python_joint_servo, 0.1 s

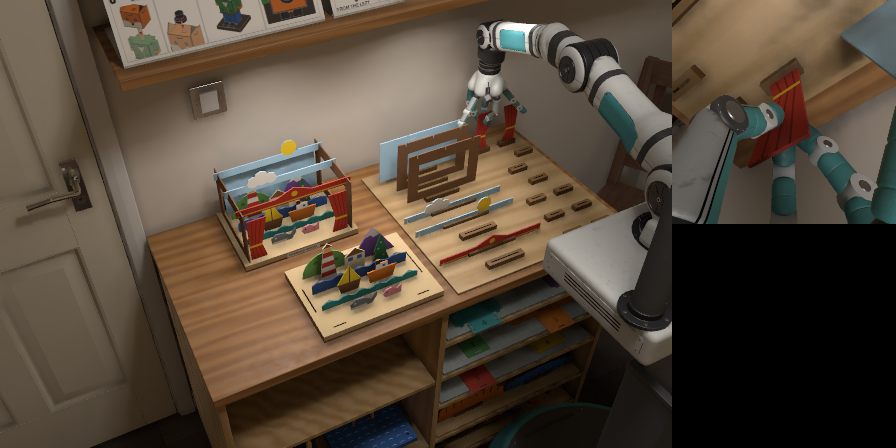R joints 8 71 40 0 69 -8, 792 -100 129, -1 0 -100, 100 0 -1, 11, tips 0 -14 147, 113 -37 129, 8 10 147, -8 11 147, -109 -36 133. Torso joints 743. Base. Camera -556 977 1213, 69 -31 -66, -44 -90 -3
arm.servo_j([0.136, 1.234, 0.700, 0.000, 1.210, -0.135])
arm.gripper.move(0.011)
arm.move_thumb(0.000, -0.014, 0.147)
arm.move_index(0.113, -0.037, 0.129)
arm.move_middle(0.008, 0.010, 0.147)
arm.move_ring(-0.008, 0.011, 0.147)
arm.move_little(-0.109, -0.036, 0.133)
torso.move(0.743)
base.move(0.000, 0.000, 0.000)

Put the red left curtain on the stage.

arm.servo_j([0.137, 1.243, 0.707, 0.000, 1.192, -0.136])
arm.gripper.move(0.001)
arm.move_thumb(0.000, -0.009, 0.147)
arm.move_index(0.112, -0.036, 0.130)
arm.move_middle(0.004, 0.005, 0.147)
arm.move_ring(-0.005, 0.007, 0.147)
arm.move_little(-0.112, -0.037, 0.129)
